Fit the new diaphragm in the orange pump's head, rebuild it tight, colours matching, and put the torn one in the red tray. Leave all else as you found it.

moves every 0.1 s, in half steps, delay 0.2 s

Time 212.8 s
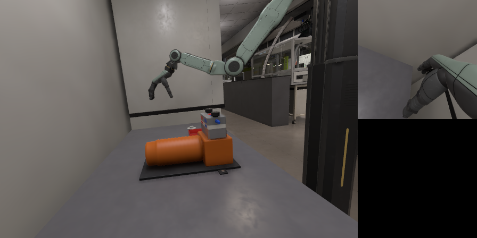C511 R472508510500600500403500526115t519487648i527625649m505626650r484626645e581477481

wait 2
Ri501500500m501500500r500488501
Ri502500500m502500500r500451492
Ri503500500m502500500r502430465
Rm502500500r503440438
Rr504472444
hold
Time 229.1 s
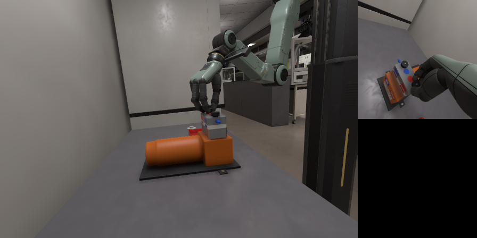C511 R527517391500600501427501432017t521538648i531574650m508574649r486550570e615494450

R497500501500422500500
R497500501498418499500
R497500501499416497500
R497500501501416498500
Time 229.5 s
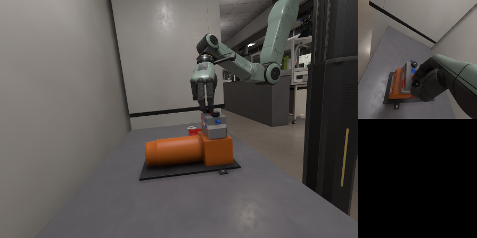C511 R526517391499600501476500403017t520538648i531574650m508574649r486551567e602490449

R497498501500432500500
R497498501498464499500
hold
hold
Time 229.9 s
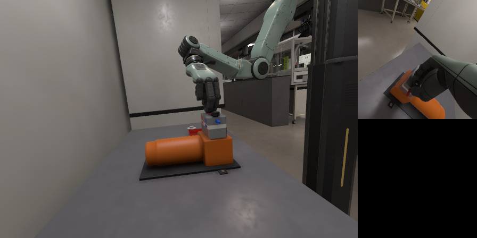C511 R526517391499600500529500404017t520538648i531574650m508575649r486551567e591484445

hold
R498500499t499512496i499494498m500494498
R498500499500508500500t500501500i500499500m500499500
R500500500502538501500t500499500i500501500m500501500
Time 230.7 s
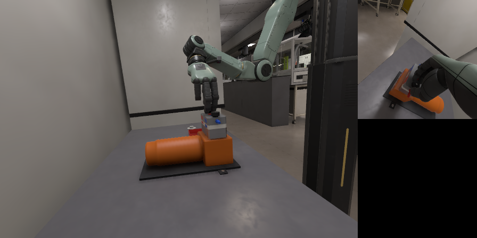C511 R526517391500600501487501401022t520536648i531576650m508577650r486551567e601489448

R501500498499578502500
R501502498499574502500
R503502499500570500500
R503500499502568501500
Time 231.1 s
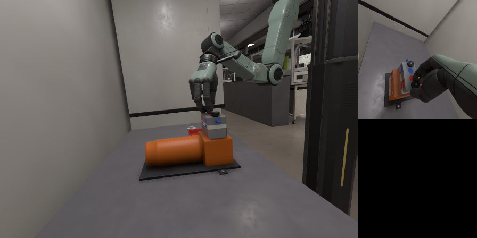C511 R526517391500600500434500425024t520534648i531577650m508577650r486551567e614494450

R501500498502570501500
R501500498502570501500
R501502498502570501500
R501502498500570500500
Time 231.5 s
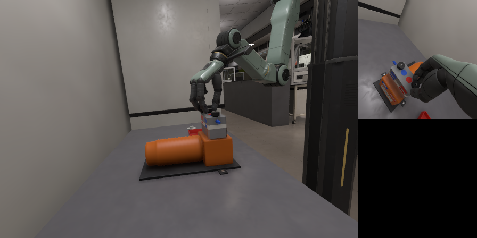C511 R526517391500600500405500469024t520535648i531577650m508577650r486551567e619495448

R499500497500574500500
R498500499503578499500
R501502498503580499500
R499502497501580498500i499499500r500499503
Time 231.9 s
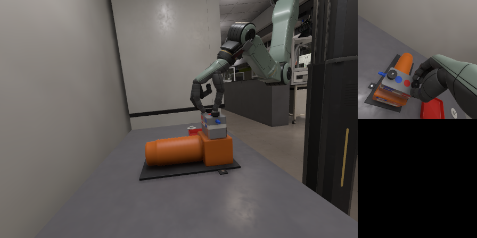C511 R526517391500600500403500526024t520534648i531577650m508578650r486551567e616493441

R498500499501560498500t499500500i499496500m500497500r500497513
Rt500503500i499499500m500499500r500498512
R502500501501482498500t501511498i499496499m500496499r500499506
R503500502501444498500t502521494i499492497m500492496r500501497
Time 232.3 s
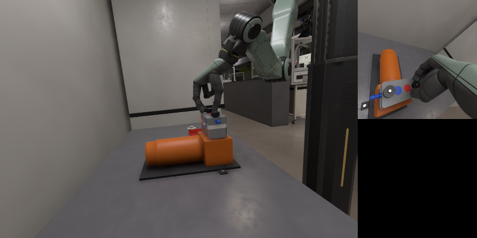C511 R526517391500600500422500563022t519534649i530575650m508576650r487548578e610489432

R501500503501424498500t502525492i499488496m500489495r500500496
R501500503500418500500t501523492r500500496
R501500503499420502500t500523492i498488496m499489496r500500497
R499500502500424500500r500501497
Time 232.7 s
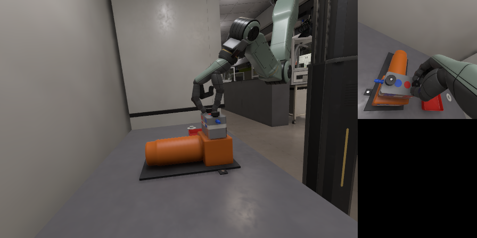C511 R527517391501600501402501517017t521538648i531574649m508575649r486549575e616493442

R498498503500426500500r500501497
R498498503498428499500r500501497
R498500503497430501500
R498500503497430501500r500501497
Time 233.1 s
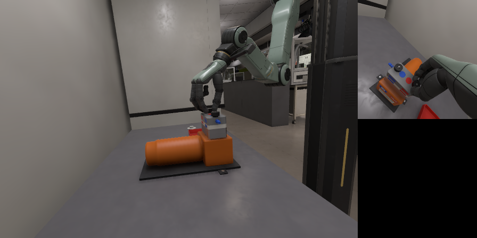C511 R527517391501600501407501462017t521538648i530574649m507574649r486550571e618495448

R498498503500430500500
R496498502500428500500
R496500502498426499500
R496500502498422499500
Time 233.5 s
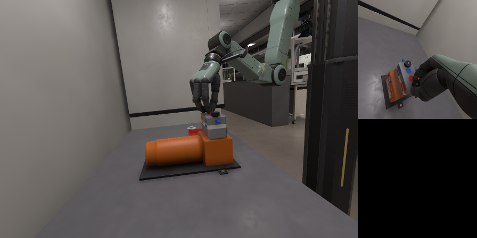C511 R527517391500600501440501420017t521538648i530574649m507574649r486551568e613494450

R497500501500420500500
R497498501500418500500t499523492r500501499
R497498501499416497500
R496498500499426497500t499515496i499493498m500493498
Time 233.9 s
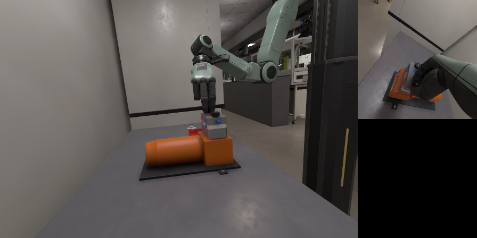C511 R527517391499600501495501400017t521538648i530574649m507574649r486551568e600489448

R496498500500458500500t500503499i500498499m500498499r500499501
R497498501500498500500t500499500i500501500m500501500
R498500499500542500500
R500500500500572500500t500499500m500501500
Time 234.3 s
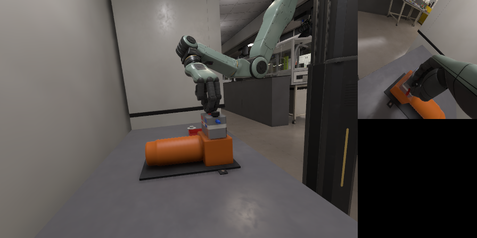C511 R526517391499600500526501403020t521537648i531575650m507576649r486551568e591485446

R500500500500582500500i499501500
R500500500500582500500t500499500m500501500
R500500500499578502500
R501500498499576502500
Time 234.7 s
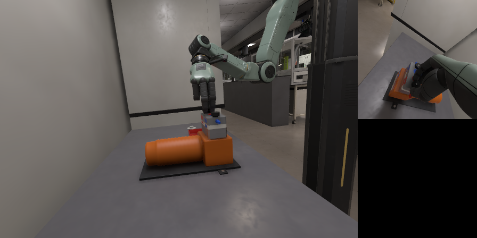C511 R526517391500600501468501405023t521535648i530577650m507577650r486550568e605491449

R503500499500572500500
R503500499500570500500
R500500500500568500500
R500500500502568501500
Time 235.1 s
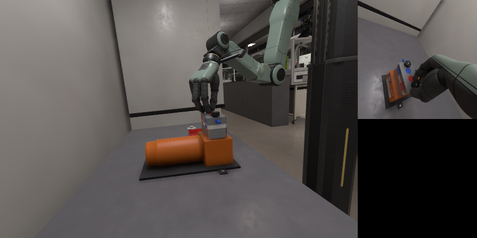C511 R526517391501600500423501437023t521534648i530577650m507577650r486550568e616495450

R501502498502570501500
R501502498500572500500
R501500498500572500500
R500500500502574501500
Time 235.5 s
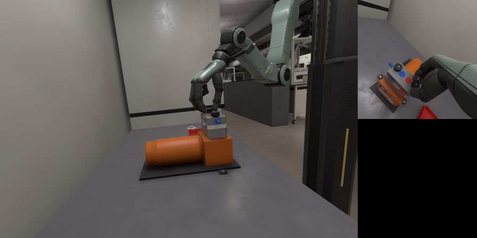C511 R526517391501600500401501485023t521534648i530577650m507577650r486550568e619495447

R498500499503576499500
R499500497501580498500
R499500497501580498500t499500500i501500500m501500500r500498508
R500500500501554498500i501496500m501496500r500498512
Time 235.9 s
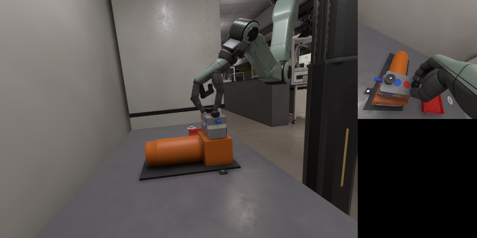C511 R526517391500600499410500543024t521534649i530577650m507577650r486550568e613492437

R500500500501518498500t500507498i500498499m500498499r500499509
R501500503501474498500t501516496i499494498m500494497r500501501
R502500501501436498500t501518495i499494498m500493497r500500496
R501500503500420500500t501517495i499493498
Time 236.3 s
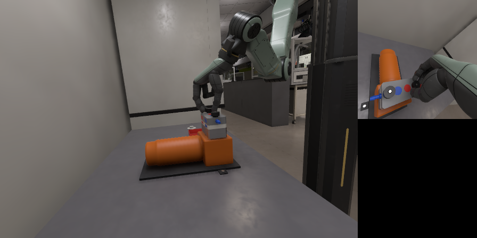C511 R526517391501600500417500556020t520536648i530575649m508575649r486549578e611490434

R501500503499418502500t500519494i499491497m499492497r500500497
R499500502499422502500t500521493i498490497m499490496r500500497
R499500502500424500500t500521493r500501497
R499500502498426499500t500522493i498489497m500490496r500501497
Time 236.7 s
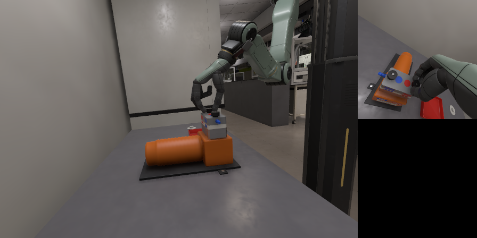C511 R527517391500600501400500500018t521538648i531574649m507575649r486549573e618494444

R499500502498428499500r500501497
R499500502497430501500r500501497
R499500502497430501500
R499500502500430500500
